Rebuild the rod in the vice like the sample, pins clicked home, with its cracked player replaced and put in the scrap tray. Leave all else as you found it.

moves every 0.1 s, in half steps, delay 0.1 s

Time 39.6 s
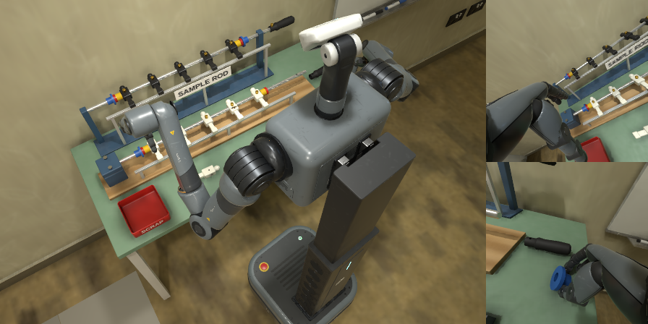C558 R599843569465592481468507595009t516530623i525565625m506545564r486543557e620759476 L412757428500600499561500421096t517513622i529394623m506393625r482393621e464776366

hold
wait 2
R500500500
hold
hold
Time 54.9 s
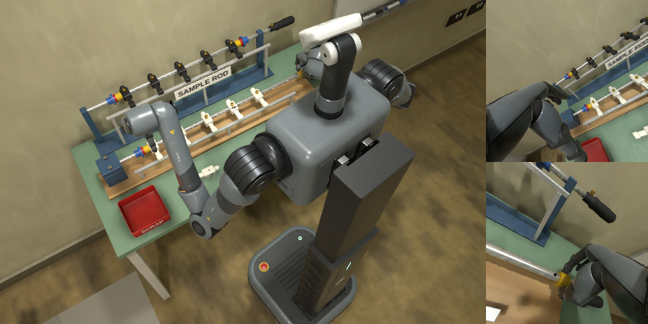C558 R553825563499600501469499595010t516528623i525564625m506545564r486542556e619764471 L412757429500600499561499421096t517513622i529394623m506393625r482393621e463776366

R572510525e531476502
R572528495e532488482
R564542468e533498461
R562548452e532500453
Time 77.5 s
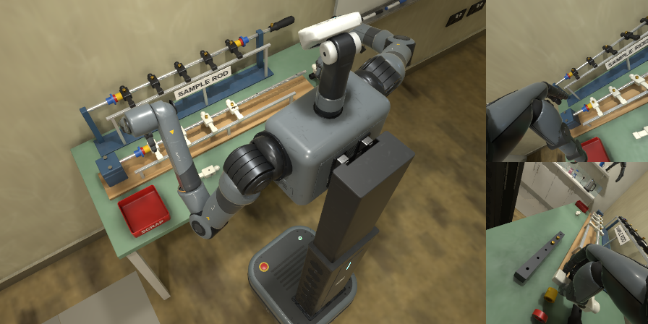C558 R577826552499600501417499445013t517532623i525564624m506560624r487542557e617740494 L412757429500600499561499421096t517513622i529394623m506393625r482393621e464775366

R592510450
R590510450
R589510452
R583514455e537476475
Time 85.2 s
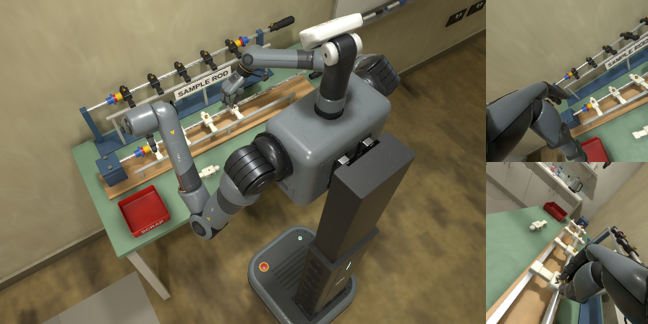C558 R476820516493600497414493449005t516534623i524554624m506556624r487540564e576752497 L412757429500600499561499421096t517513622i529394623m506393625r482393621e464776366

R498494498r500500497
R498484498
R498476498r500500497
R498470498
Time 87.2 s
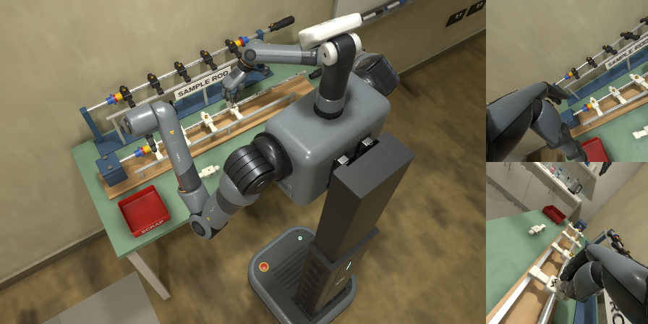C558 R478813516493600497414493449002t516536623i524553624m506556625r486543557e580750499 L412757429500600499561499421096t517513622i529394623m506393625r482393621e464776366

R582506493502500498500t502514495i499493497m500492496
R594512492
R596516492500500498500t502513496
R600520491499500496500i499493498e581480488
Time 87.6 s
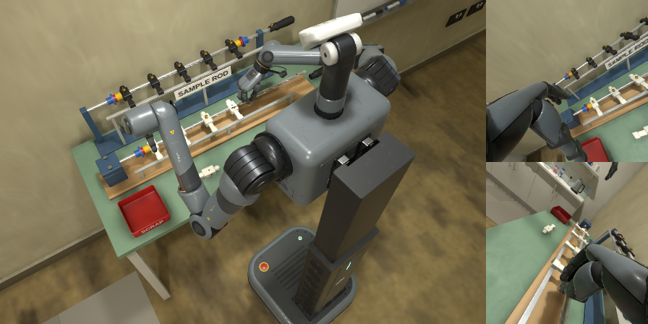C558 R496815515494600498414494449002t516536623i524553624m506556625r486543557e595749498 L412757429500600499561499421096t517513622i529394623m506393625r482393621e464776366

R598520491t501512496
R596524492502498498500i500494498m500493497
R596526492501500496500
R594528492
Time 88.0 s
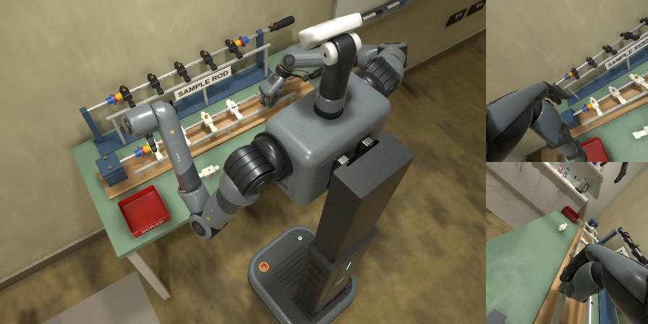C558 R517820513496600500414497449002t516536623i524553624m506556625r486543557e613745494 L412757429500600499561499421096t517513622i529394623m506393625r482393621e464776366

R594530492499500496500
R588530493
R578530494
R556526495502500498500
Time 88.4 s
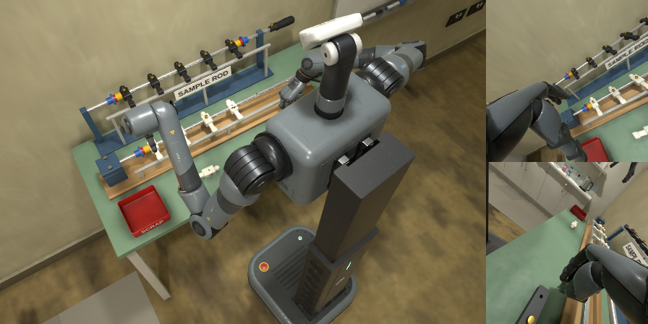C558 R537826511498600500414498449002t516536623i524553624m506556625r486543557e625739489 L412757429500600499561499421096t517513622i529394623m506393625r482393621e464776366

R534522498
R514512498
hold
hold
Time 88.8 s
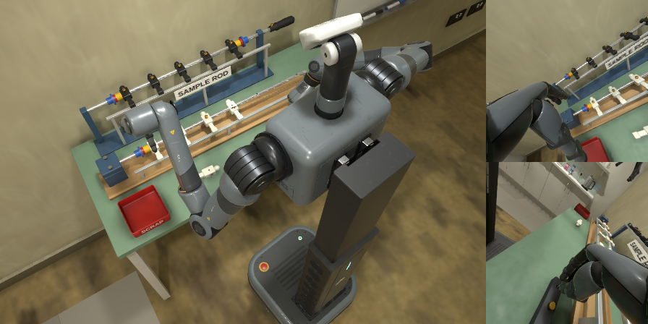C558 R543830511499600501414499449002t516536623i524553624m506556625r486543557e629738486 L412757429500600499561499421096t517513622i529394623m506393625r482393621e464776366

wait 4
R498498500
Rt501512496
hold
R500500498
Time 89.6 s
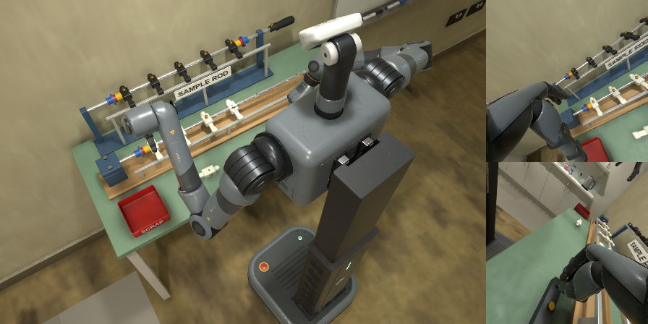C558 R543830511499600501414500449002t516536623i524553624m506556625r486543557e629738486 L412757429500600499561499421096t517513622i529394623m506393625r482393621e464776366

hold
hold
R500504500
R498508500
R498512498500498500500
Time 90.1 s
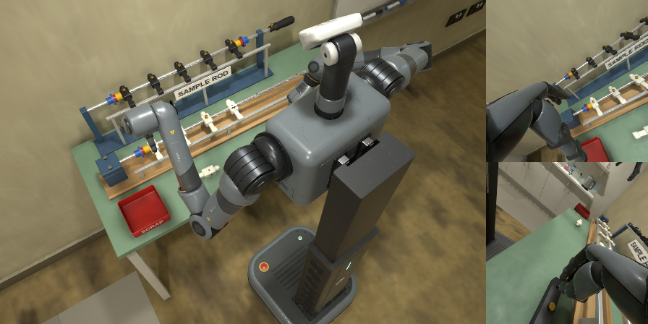C558 R543830511499600501414500449002t516536623i524553624m506556625r486543557e628738486 L412757429500600499561499421096t517513622i529394623m506393625r482393621e464776366

R498512498
R500510500
R500510500
R500512500
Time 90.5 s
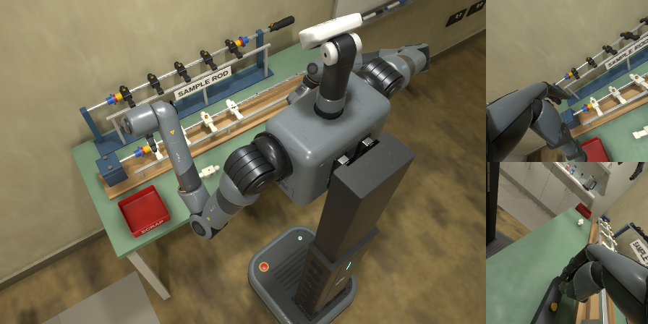C558 R542833511499600501414500448002t516536623i524553624m506556625r486543557e627740486 L412757429500600499561499421096t517513622i529394623m506393625r482393621e464776366

R500508500
hold
R500500500
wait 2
R500506500
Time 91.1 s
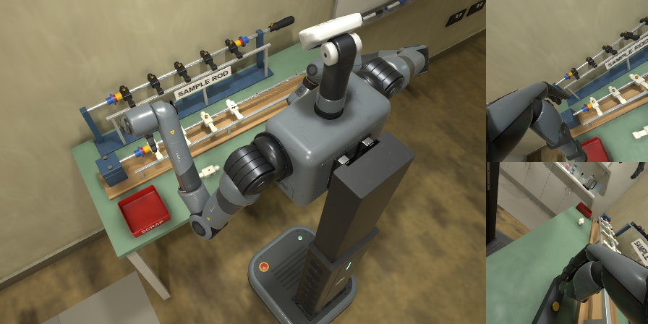C558 R542834511499600501414500448002t516536623i524553624m506556625r486543557e627741486 L412757429500600499561499421096t517513622i529394623m506393625r482393621e464776366

R500514500t501511497
R500516500t501505499i500497499m500497499
R500510500t500500499i500501500m500501500
Rt500499500
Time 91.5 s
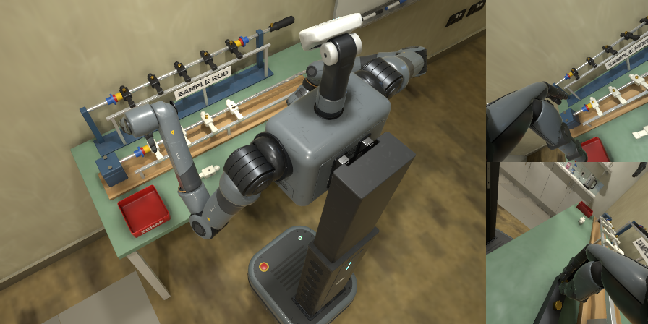C558 R542837511499600501414500448003t516535624i524553624m506556625r486543557e626743486 L412757429500600499561499421096t517513622i529394623m506393625r482393621e464776366

R500500500t500499500i500502500m500502500
Rt500498500i500502500m500502500
Rt500500499i500501500m500500499
R496488501t500494500i501508500m500506500r500499501
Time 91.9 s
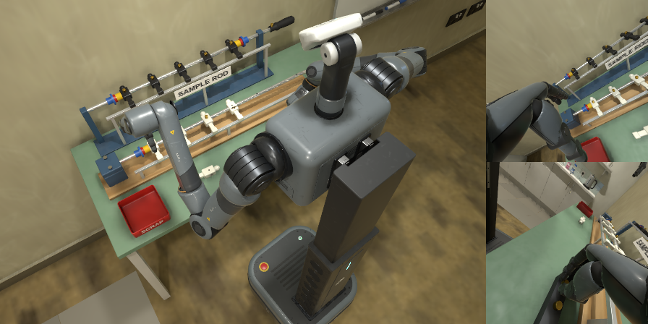C558 R542837511499600501414500448008t516533623i524555624m506559625r486543557e626743486 L412757429500600499561499421096t517513622i529394623m506393625r482393621e464776366

R488470500t501489500i501514500m500511500r500499505
R463460497t501488500i501515500m500512500r500497507
R432462493t501494500r500498507e473500522
R410466491500498498500t500498500r500499505
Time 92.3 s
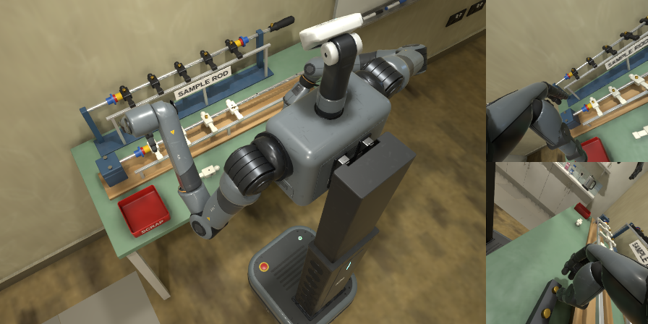C558 R537831510499600501414500448030t517523623i526569624m506569625r487541562e626742487 L412757429500600499561499421096t517513622i529394623m506393625r482393621e464776366

R398466491r500500503
R394466491500498500500
R396466491500496502500r500500501
R396464491
